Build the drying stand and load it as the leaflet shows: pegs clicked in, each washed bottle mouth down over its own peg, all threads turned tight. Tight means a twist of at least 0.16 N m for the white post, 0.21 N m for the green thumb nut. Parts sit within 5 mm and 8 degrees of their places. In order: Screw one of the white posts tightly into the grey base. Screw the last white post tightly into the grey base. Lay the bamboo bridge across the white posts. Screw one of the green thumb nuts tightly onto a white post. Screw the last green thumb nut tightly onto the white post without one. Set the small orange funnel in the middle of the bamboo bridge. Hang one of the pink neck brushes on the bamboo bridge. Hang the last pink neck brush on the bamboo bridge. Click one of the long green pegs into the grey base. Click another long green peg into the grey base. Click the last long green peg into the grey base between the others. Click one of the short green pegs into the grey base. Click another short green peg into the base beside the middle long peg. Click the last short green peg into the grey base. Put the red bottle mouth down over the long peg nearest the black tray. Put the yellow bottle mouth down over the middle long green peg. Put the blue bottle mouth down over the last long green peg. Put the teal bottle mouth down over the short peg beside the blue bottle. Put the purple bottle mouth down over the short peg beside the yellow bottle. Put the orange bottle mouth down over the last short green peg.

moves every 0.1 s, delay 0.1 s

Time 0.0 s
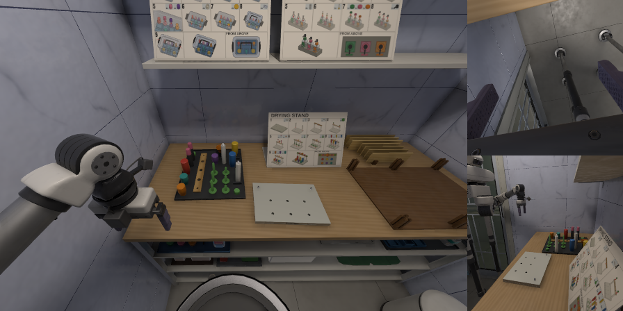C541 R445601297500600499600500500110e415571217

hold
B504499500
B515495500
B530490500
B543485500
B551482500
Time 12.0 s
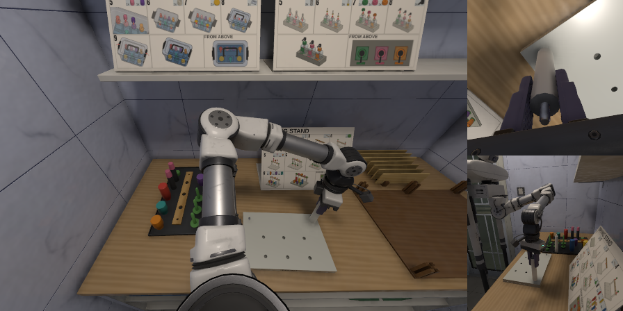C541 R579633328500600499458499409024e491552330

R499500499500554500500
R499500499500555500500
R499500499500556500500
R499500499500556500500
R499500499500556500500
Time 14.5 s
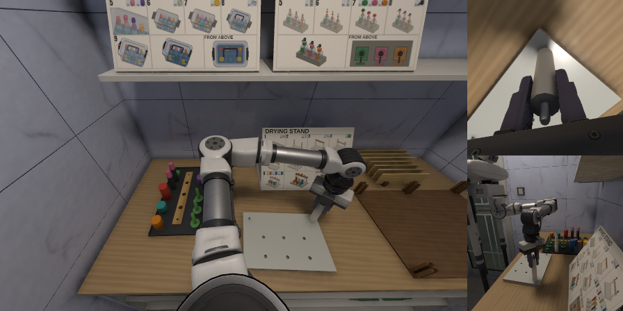C541 R579633328500600500563500422024e489573335

R499500499499551501500
R499500499500532501500
hold
hold
hold
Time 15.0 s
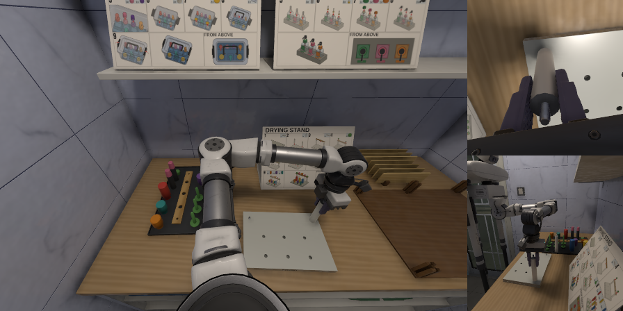C541 R579633328500600500508500400024e489574335

R499500499500500500510
R499500499500500500509
hold
hold
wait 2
R501500501500487500500
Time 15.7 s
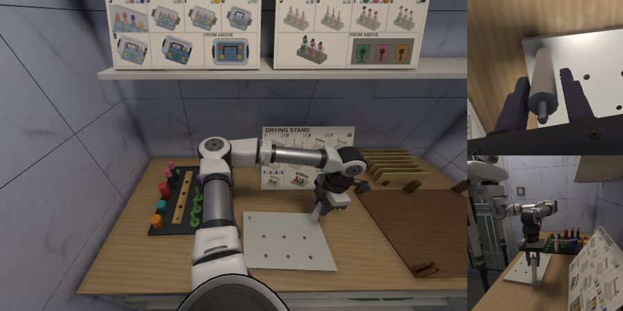C541 R579633328500600500508500400033e488574335

R501500501500465500500
R500500500499450500500
R500500500499446500500
R500500500500445500500
R500500500500445500500
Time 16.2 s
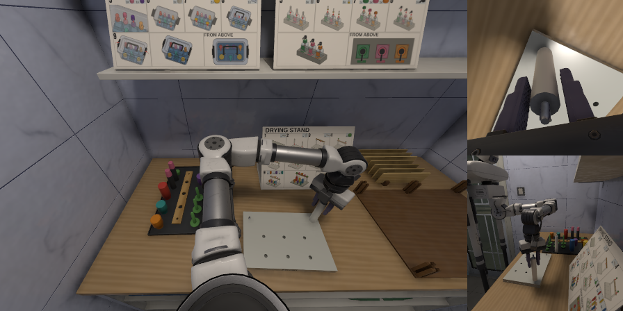C541 R579633328500600499574500433033e489571334

R500500500500445500500
R500500500500444500500
R500500500499445500500
R500500500499445500500
R500500500500445500500
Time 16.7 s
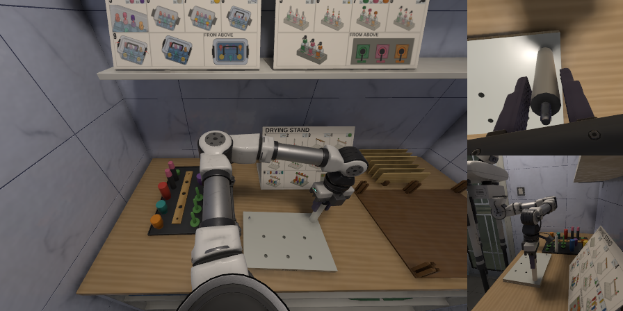C541 R579633328499600499595501530033e489568334

R500500500500445500500
R500500500500445500500
R500500500500445500500
R500500500500445500500
R500499500500445500500
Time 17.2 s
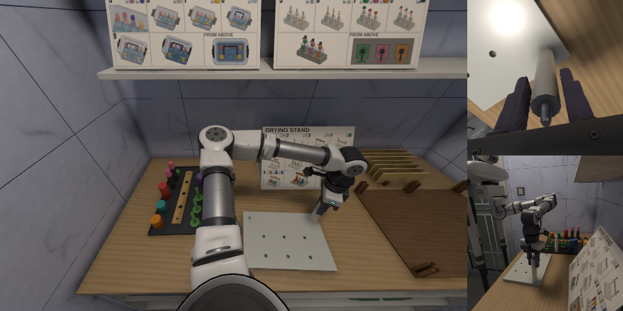C541 R579633328499600499522501598033e490563333

R500499500500445500500e500494499
R500500499500445500500
R500501500500444500500
R500500500500444500500
R500499500500445500500
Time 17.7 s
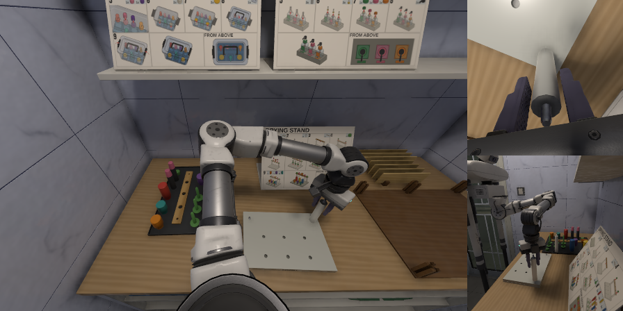C541 R579633328499600499426500567033e490559332

R500500500500445500500
R500500500500445500500
R500500500500445500500
R500500500500445500500e500495498
R500500500500445500500e498504501
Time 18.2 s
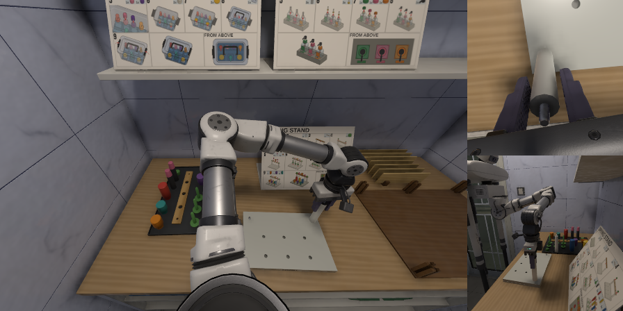C541 R579633328499600499405499470033e491553331

R500500500500445500500
R500500500500445500500
R500500500500457500482
R500500500500479500500
hold
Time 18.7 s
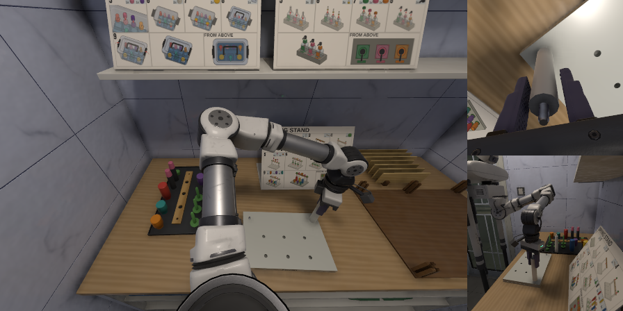C541 R579633328500600499464499407033e492550330

hold
hold
hold
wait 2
R500500499500522500500
R500500499500544500500e496514504
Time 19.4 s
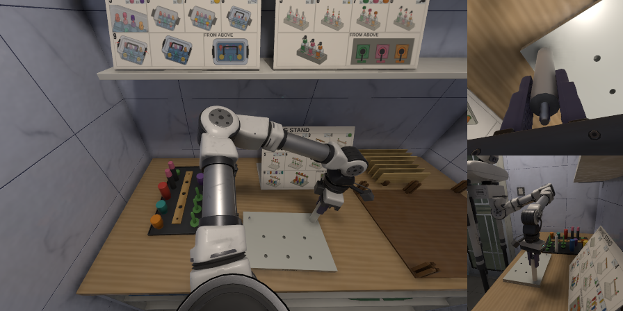C541 R579633328500600500462499408024e491551330

R500500499500551500500
R500500499500552500500
R500500499500552500500
R499500499500552500500
R499500499500553500500
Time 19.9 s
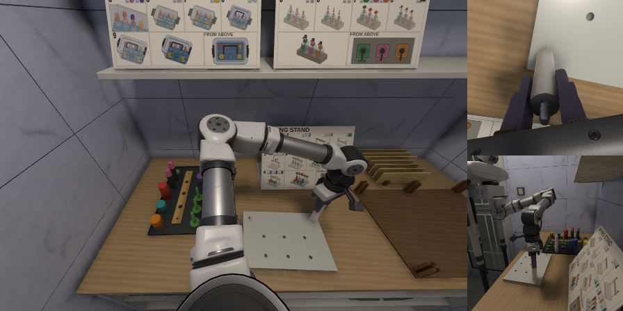C541 R579632328500600499402499478024e490558332

R499500499500553500500
R499500499500552500500
R499500499500552500500
R499500499500552500500
R499500499500552500500
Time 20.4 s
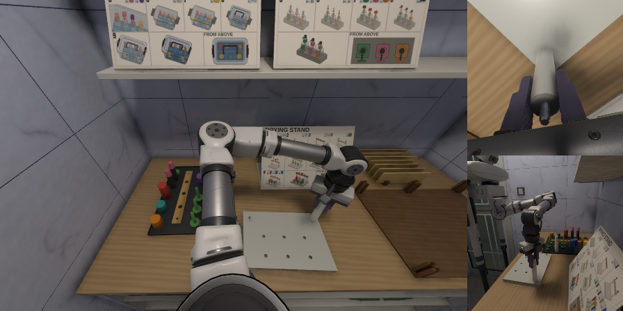C541 R579632328499600499427500569024e490562333

R499500499500552500500
R499500499500553500500
R499500499500553500500
R499500499500552500500e497512502
R499500500500552500500
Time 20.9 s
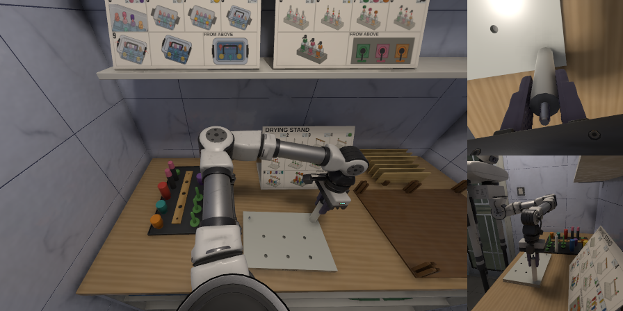C541 R579633328499600499516501599024e489567334

R499500500500552500500
R499500500500552499500
R499500500500552499500
R499500500500552500500
R499500500500551500500
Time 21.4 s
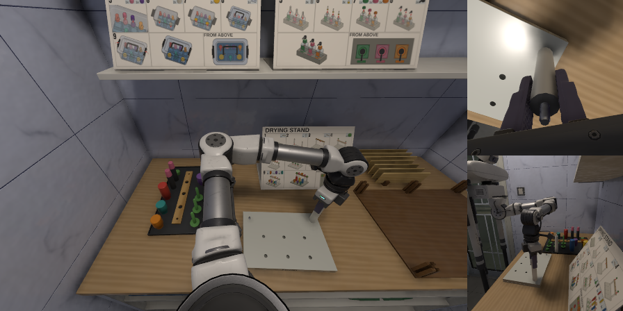C541 R579633328499600500591501541024e489571334

R499500500500551500500
R499500500500552500500
R499500500500552500500
R499500500500551500500
R500500500500551500500
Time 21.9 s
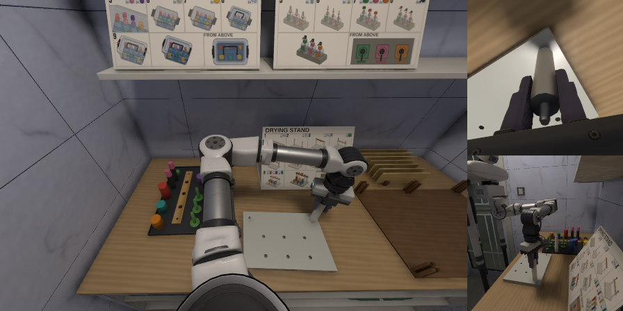C541 R579633328499600500585500448024e489573335

R500500500500552500500e500509501
R500500500500552500500
R500500500500548500500
R500500500500530500500
hold
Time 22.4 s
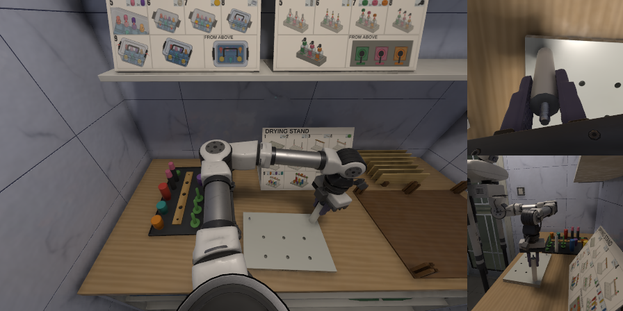C541 R579634328500600500511500401024e489577335

hold
hold
R500500499500500500510
R500500499500500500509
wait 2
R500500500
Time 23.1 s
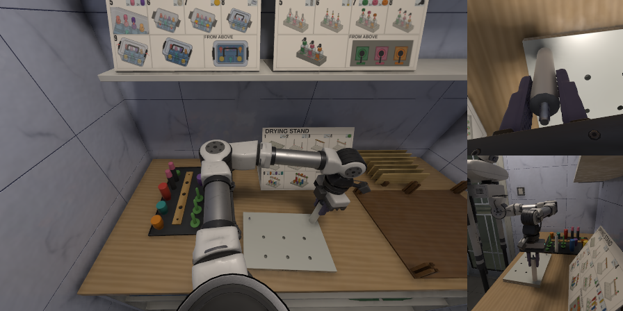C541 R579634328499600500507500400033e489577335

hold
R500500501500487500500
R500500500500465500500
R500500500500450500500
R500500500500446500500
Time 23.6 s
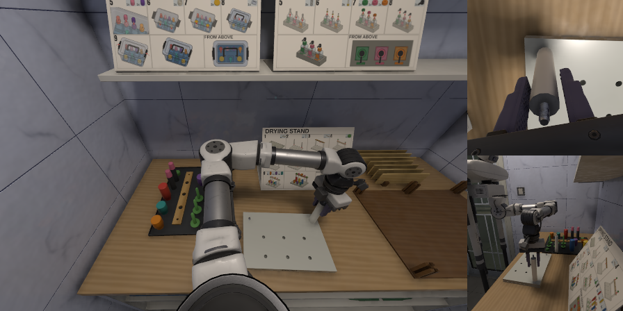C541 R579634328499600500541500409033e489576335

R500500500499445500500
R500500500499445500500
R499500500500445500500
R500500500500445500500
R500500500500445500500e500499500
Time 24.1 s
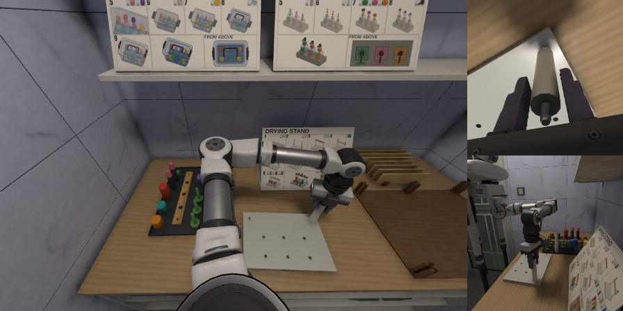C541 R579634328499600499599501489033e489573335

R500500500500445500500
R500500500500445500500
R500500500500444500500
R500500500500444500500
R500500500500445500500
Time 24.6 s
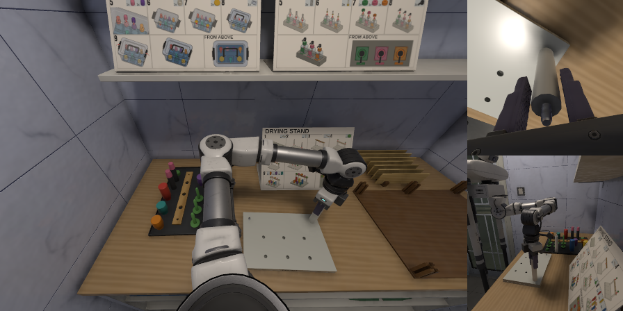C541 R579634328499600499559501581033e489571334

R500500500500445500500
R500500500500445500500
R500500500500445500500
R500500500500445500500
R500500500500445500500
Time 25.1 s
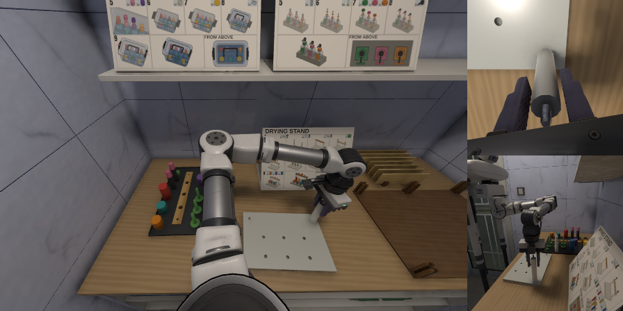C541 R579634328499600499461500592033e489567334

R500500500500445500500e499495499
R500499500500445500500
R500500500500445500500
R500500500500445500500
R500500500500445500500
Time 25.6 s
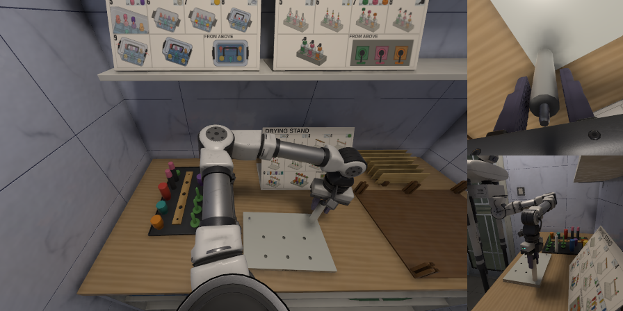C541 R579634328499600499401499512033e490563333

R500500500500444500500e500493499
R500500500500444500500
R500500500500445500500
R500500500500445500500
R500500500500457500482
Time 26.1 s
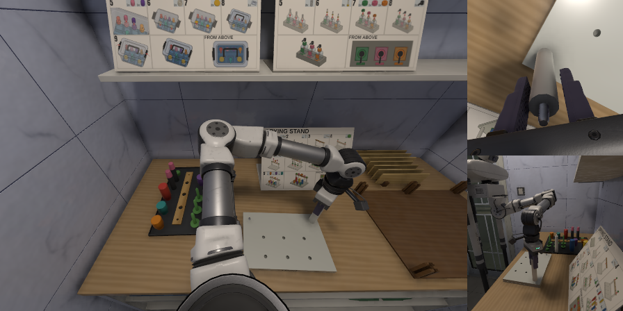C541 R579634328500600499449499414033e490558332

R500499500500480500500
R500500500500495500500
hold
hold
hold
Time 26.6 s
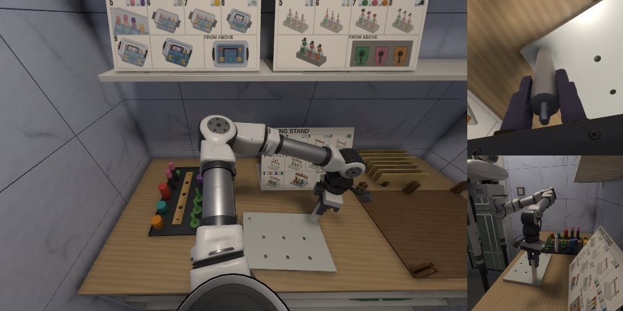C541 R579634328500600500465500406024e490557332

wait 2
R500500499500522500500
R500500499500544500500
R500500499500552500500
R500500499500552500500
R499500499500552500500e498512502
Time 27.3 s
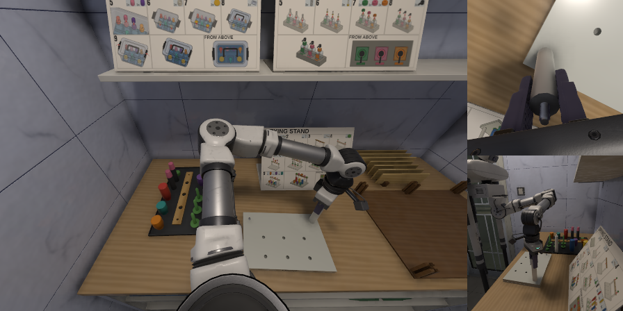C541 R579634328500600499413499451024e490560332

R499500499500553500500
R499500499500553500500
R499500499500553500500
R499500499500553500500
R499500499500552500500
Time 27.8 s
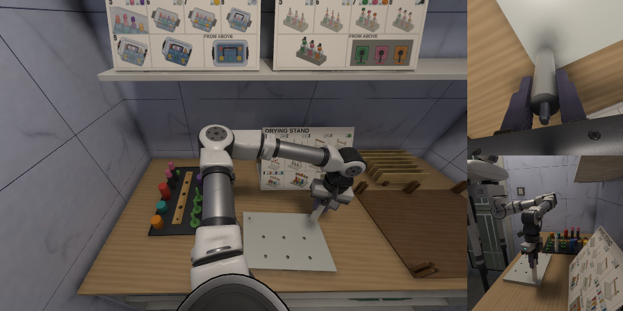C541 R579634328499600499411500546024e489565333

R499500499500552500500
R499501499500553500500
R499501499500553500500
R499501499500553500500
R499501499500553500500
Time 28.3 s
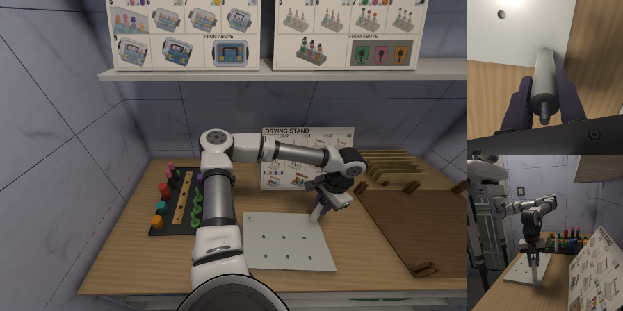C541 R579634328499600499488501599024e489568334

R499501499500552500500e498509501
R499501500500552499500
R499501500500553499500
R499501500500553499500
R499501500500553499500
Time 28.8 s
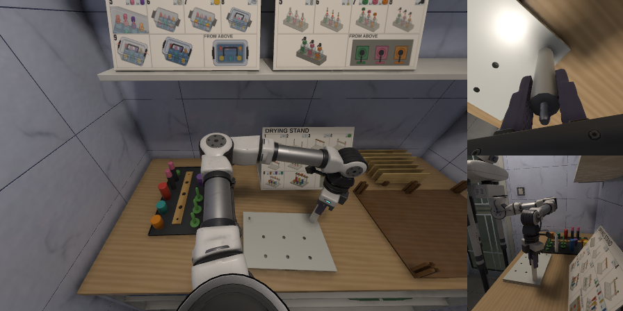C541 R579634328499600499582501558024e489571334

R499501500500552499500
R499501500500552499500
R499501500500553499500
R499501500500553500500
R499501500500552500500
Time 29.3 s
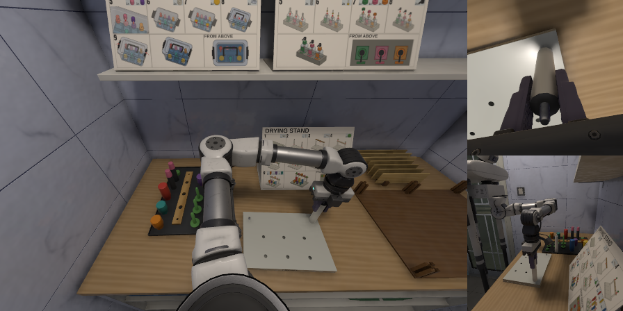C541 R579634328499600500596501474024e489573335

R499501500500552500500e498507500
R500501500500553500500
R500501500500553500500
R500501500500552500500
R500501500500548500500
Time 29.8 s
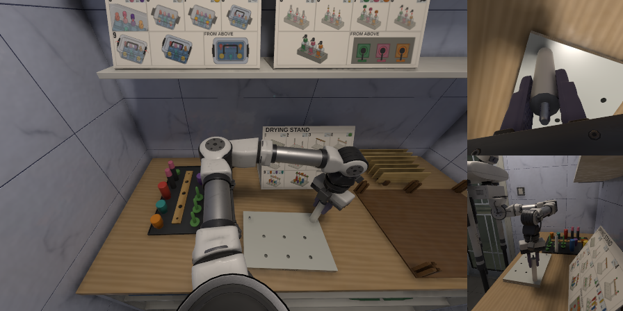C541 R579633328500600500532500405024e489574335

R500501500500530500500
R500501500500511500500
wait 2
R500501499500499500510
R500501499500499500509
hold
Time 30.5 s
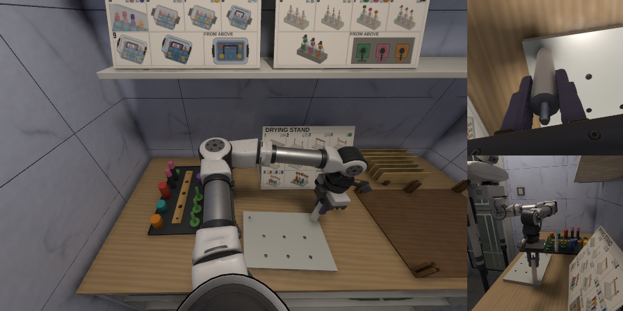C541 R579633328500600500505500400024e489575335

hold
R500500500
hold
R500500501500496500500
R500500501500477500500
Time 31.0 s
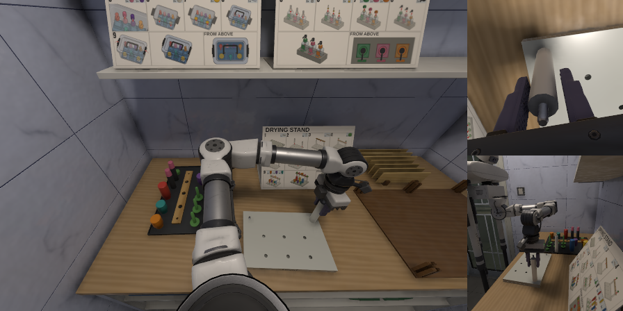C541 R579633328500600500506500400033e489575335

R500500500499456500500
R500500500499446500500
R500500500500445500500
R500500500500445500500
R500500500500444500500
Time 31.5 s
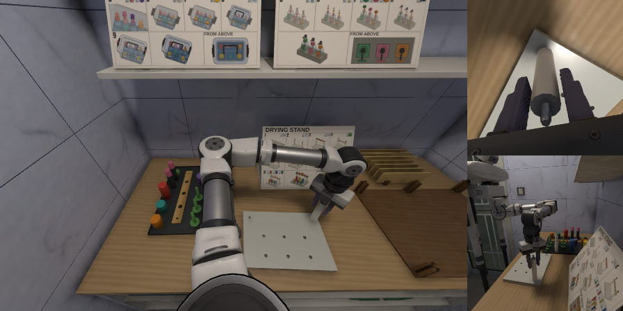C541 R579633328500600499579500439033e489572334

R500500500500444500500
R500499500500445500500
R500499500500445500500
R500500500500444500500
R500501500499444500500
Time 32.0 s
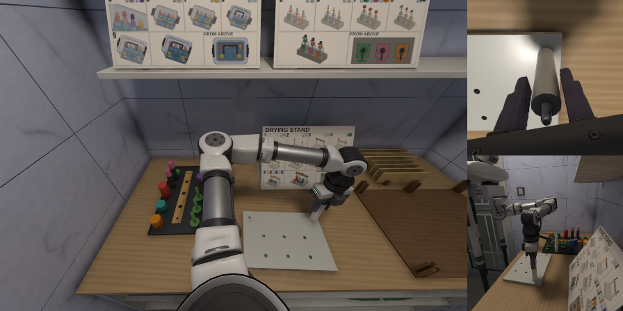C541 R579633328499600500592501539033e489568334

R500500500500445500500e499498500
R500500500500445500500
R500500500500445500500
R500500500500444500500
R500500499500444500500
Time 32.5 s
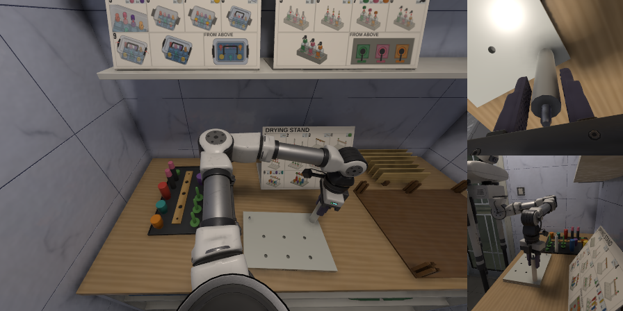C541 R579633328499600499513501599033e489566334

R500500500500445500500
R500500500500445500500
R500500500500444500500
R500500500500444500500
R500500500500445500500
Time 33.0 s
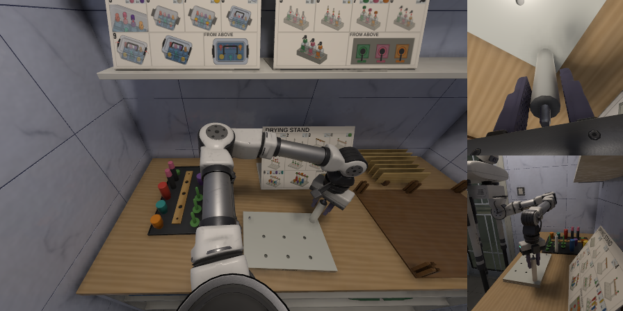C541 R579633328499600499420500560033e490561333

R500499500500445500500
R500500500500445500500
R500500500500444500500
R500500500500444500500
R500500500500445500500
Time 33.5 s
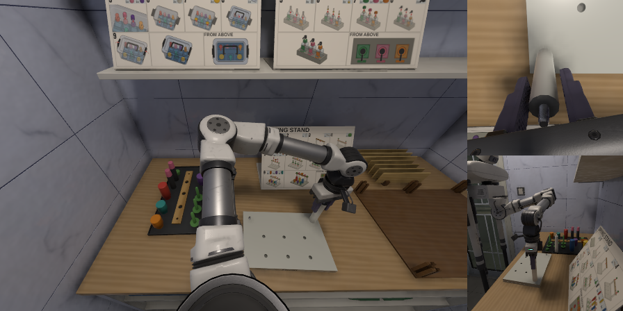C541 R579633328500600499408499460033e491554331

R500500500500445500500
R500499500500448500482
R500500500500468500500
R500500500500489500500
R500500500
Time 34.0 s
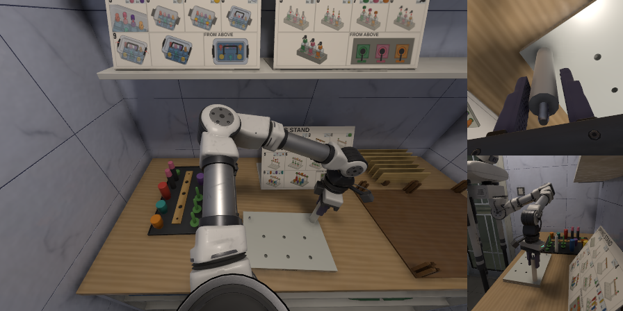C541 R579633328500600500465499406033e492549329

hold
hold
hold
hold
R500500499500522500500
R500500499500543500500
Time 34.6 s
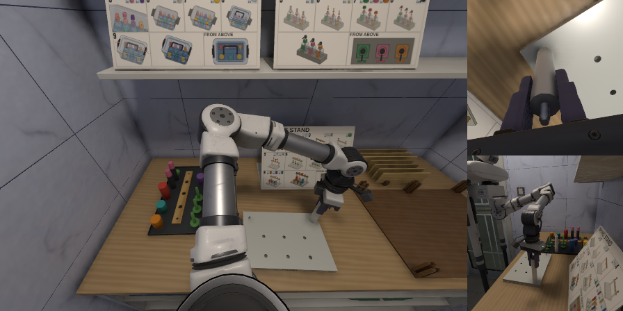C541 R579633328500600500462499408024e492550330

R500500499500551500500
R500500499500552500500
R500500499500552500500
R499500499500552500500e497516504
R499500499500552500500
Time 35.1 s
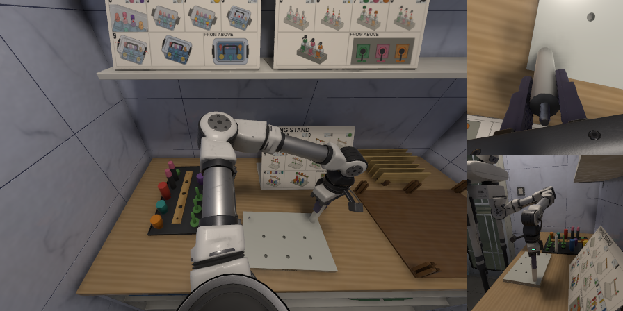C541 R579633328500600499403499478024e490557332

R499500499500552500500
R499500499500552500500
R499500499500552500500
R499500499500553500500
R499500499500553500500
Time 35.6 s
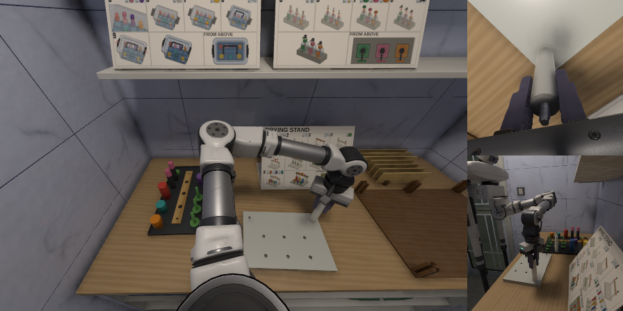C541 R579633328499600499427500568024e490562333

R499500499500552500500
R499500499500552500500
R499500499500552500500
R499500499500552500500
R499500500500552500500
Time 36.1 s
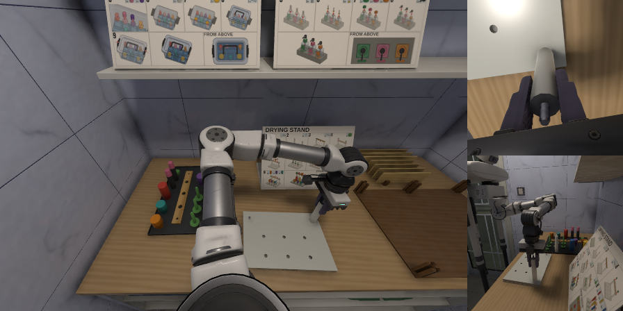C541 R579633328499600499515501599024e490566334

R499500500500552500500
R499500500500552500500
R499500500500552500500
R499500500500551500500
R499500500500551500500e498510501
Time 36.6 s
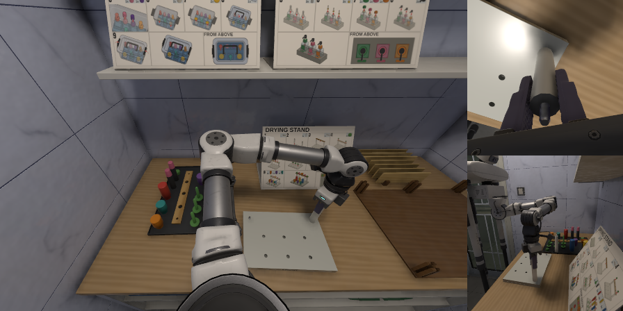C541 R579633328499600500591501542024e489569334

R499500500500552500500
R499500500500552500500
R499500500500551500500
R500500500500551500500
R500500500500552500500
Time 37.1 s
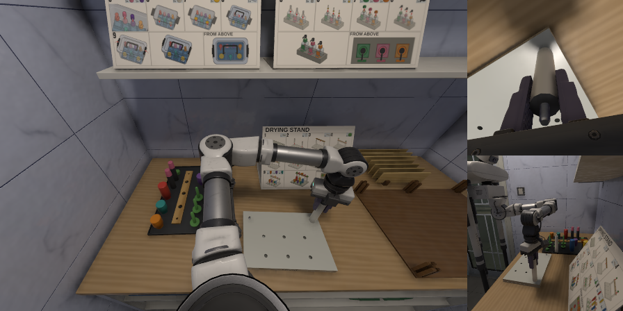C541 R579633328499600500586500449024e489573334

R500500500500552500500
R500500500500551500500
R500500500500548500500
R500500500500530500500
hold
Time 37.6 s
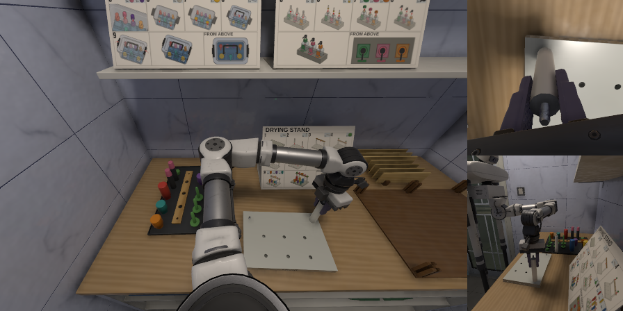C541 R579633328499600500512500401024e489574335

hold
R500500499500500500500
R500500499500500500510
R500500500500500500509
hold
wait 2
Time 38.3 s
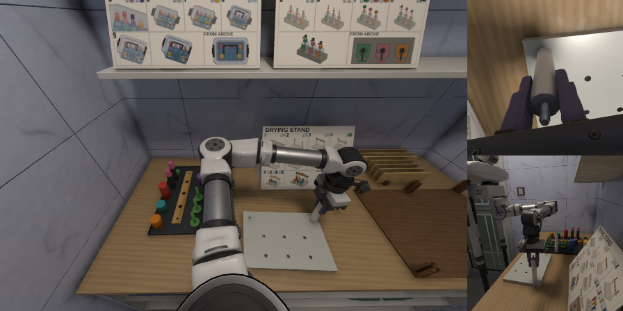C541 R579633328499600500509500400034e489574335

hold
R500500500500497500500
R500500500500479500500
R500500500499459500500
R500500500499450500500e499500500
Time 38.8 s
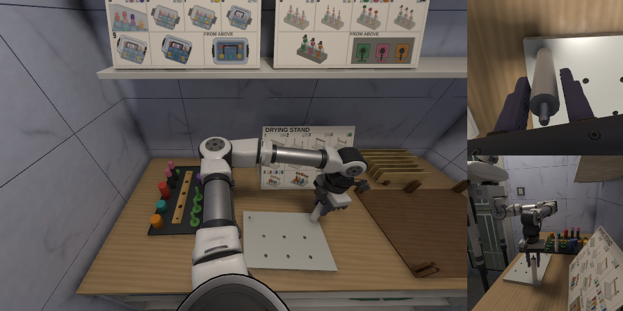C541 R579633328499600500530500405033e489574335

R500500500500449500500
R500500500500449500500
R500500500500449500500
R500500500500449500500
R500500500500449500500
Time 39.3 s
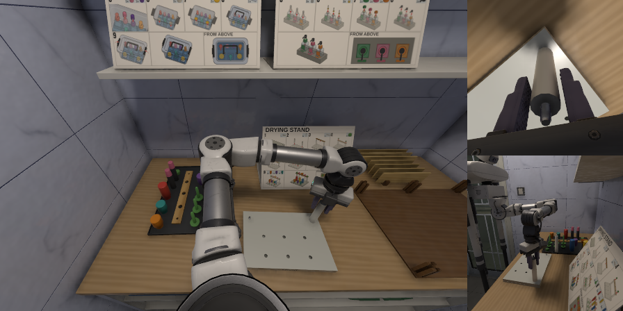C541 R579633328499600499596500471033e489572334

R500500500500449500500
R500500500500449500500
R500500500500449500500
R500500500500449500500
R500500500500449500500
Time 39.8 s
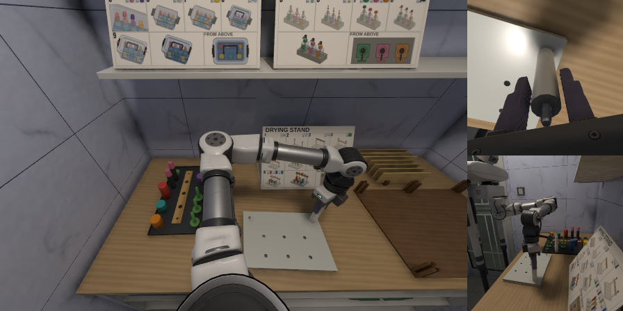C541 R579633328499600500578501562033e489568334

R500500500500452500482
R500500500500470499500
hold
R500500500500499500500
R500500500
